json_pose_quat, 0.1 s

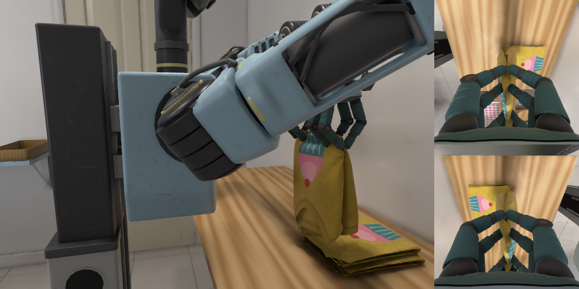R 360 -93 1053, 10 0 -100, -100 -1 -10, 0, tips 18 -9 128, 19 6 127, -19 9 128, -19 -10 129. L 356 24 1053, 10 0 -100, 100 0 10, 0, tips 19 9 128, 19 -7 128, -19 -10 129, -19 8 128. Base. Camera 5 -548 1140, 24 96 -17, 97 -24 0
{"right": {"position": [0.360, -0.093, 1.053], "rotation": [0.035, -0.708, 0.704, -0.036], "gripper": 0.000, "thumb": [0.018, -0.009, 0.128], "index": [0.019, 0.006, 0.127], "middle": [-0.019, 0.009, 0.128], "ring": [-0.019, -0.010, 0.129]}, "left": {"position": [0.356, 0.024, 1.053], "rotation": [0.035, 0.705, 0.707, 0.035], "gripper": 0.000, "thumb": [0.019, 0.009, 0.128], "index": [0.019, -0.007, 0.128], "middle": [-0.019, -0.010, 0.129], "ring": [-0.019, 0.008, 0.128]}, "base": [0.000, 0.000, 0.000]}

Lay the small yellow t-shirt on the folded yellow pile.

{"right": {"position": [0.340, -0.099, 1.045], "rotation": [0.022, -0.709, 0.705, -0.022], "thumb": [0.018, 0.009, 0.118], "index": [0.019, -0.021, 0.109], "middle": [-0.019, -0.021, 0.109], "ring": [-0.019, 0.021, 0.108]}, "left": {"position": [0.335, 0.018, 1.044], "rotation": [0.018, 0.706, 0.708, 0.020], "thumb": [0.019, -0.010, 0.118], "index": [0.019, 0.021, 0.109], "middle": [-0.019, 0.020, 0.109], "ring": [-0.019, -0.021, 0.108]}}
